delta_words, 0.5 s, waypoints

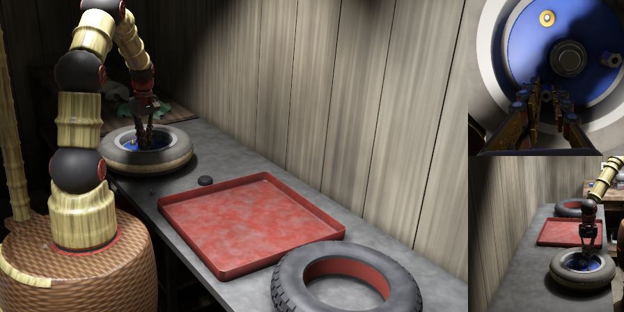R -301 740 1689, 0 100 0, 73 0 68, 16. Base. Camera 849, 1 42 91, 100 -3 0

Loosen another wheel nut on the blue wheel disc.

R left 1 near 2 ccw 65 close 16 B500500500
